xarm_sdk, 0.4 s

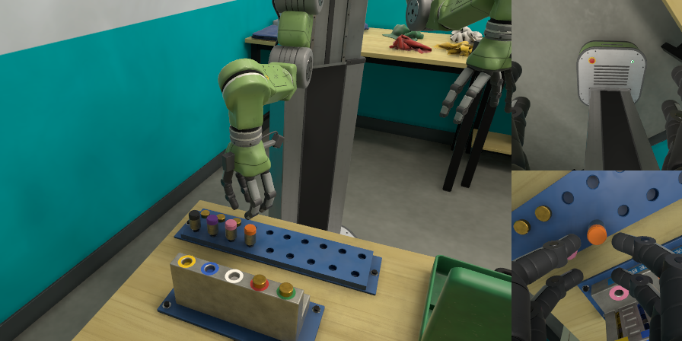R 307 -404 129, 0 2 -100, 95 30 1, 27, tips 18 -21 147, 18 21 147, -18 22 147, -18 -22 147. L 375 103 283, 0 0 -100, 0 -100 0, 126, tips 18 74 147, 18 -74 147, -18 -74 147, -18 74 147. Base. Camera 904 -635 595, -79 33 -51, 39 92 -1
right.set_servo_cartesian([307.2, -404.2, 129.1, 179.7, -0.8, 107.4])
right.set_gripper_position(179)
right.move_thumb(18.4, -21.2, 146.8)
right.move_index(18.4, 21.4, 146.9)
right.move_middle(-18.4, 21.7, 146.8)
right.move_ring(-18.4, -21.6, 147.0)
left.set_servo_cartesian([374.7, 102.8, 283.0, -180.0, 0.2, 0.0])
left.set_gripper_position(850)
left.move_thumb(18.4, 74.0, 146.6)
left.move_index(18.4, -74.1, 146.5)
left.move_middle(-18.4, -74.1, 146.5)
left.move_ring(-18.4, 74.1, 146.5)
base.move(0.0, 0.0, 0.0)

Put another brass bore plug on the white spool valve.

right.set_servo_cartesian([223.4, -387.1, 82.1, 180.1, -1.2, 106.4])
right.set_gripper_position(180)
right.move_thumb(18.4, -21.3, 146.8)
right.move_index(18.4, 21.7, 147.4)
right.move_middle(-18.4, 21.8, 146.7)
right.move_ring(-18.4, -21.1, 147.0)
left.set_servo_cartesian([374.1, 103.0, 283.3, -180.0, 0.1, 0.0])
base.move(0.1, 0.0, 0.0)
